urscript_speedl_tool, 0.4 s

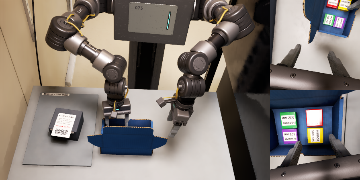R -18 1107 743, 4 98 -20, -98 1 -18, 68. L 188 974 653, -19 98 -10, 0 11 99, 68. Base. Camera 1191, 4 76 65, 100 -5 0

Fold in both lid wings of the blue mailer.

speedl(in_tool([0.019, 0.073, -0.244, 0.30, 0.20, -1.46]), a=5) # right
rq_move(97) # right
speedl(in_tool([0.000, 0.000, 0.000, 0.00, 0.00, 0.00]), a=5) # left
rq_move(97) # left
set_base([0.000, 0.000, 0.000])
